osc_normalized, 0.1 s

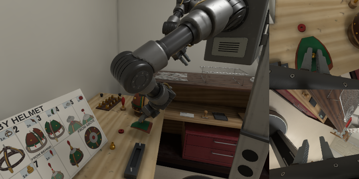R 344 -196 340, -49 -50 -71, -8 -79 61, 29. L 365 297 93, 56 -1 -83, -1 -100 0, 12. Base. Camera -80 914 524, 59 -74 -33, -78 -63 1

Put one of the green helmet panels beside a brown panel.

[0.000, 0.000, 0.000, 0.000, 0.000, 0.000, 0.48, 0.000, 0.000, 0.000, 0.000, 0.000, 0.000, 1.00, 0.000, 0.000, 0.000]
